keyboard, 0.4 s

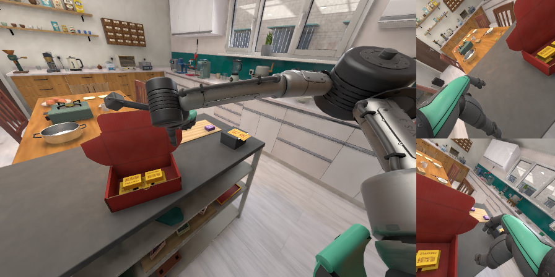R -85 225 381, -6 95 32, 7 -31 95, 53, tips 15 12 124, 23 80 125, 6 81 125, -10 40 66, -22 40 59. L -466 254 120, 0 100 0, 42 0 -91, 96, tips 15 12 123, 23 -106 124, 6 -106 125, -10 -40 66, -22 -39 60. Base. Head -25 25. Camera 462, 3 53 85, 100 -6 0

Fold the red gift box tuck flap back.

R> a15 r10 w1 i2 q3 x11 thumb 0 5 0 index 0 -5 0 middle 0 -6 0 L> d6 r4 w25 i4 q3 l4 x18 thumb 0 -12 1 index 1 16 2 middle 0 13 0
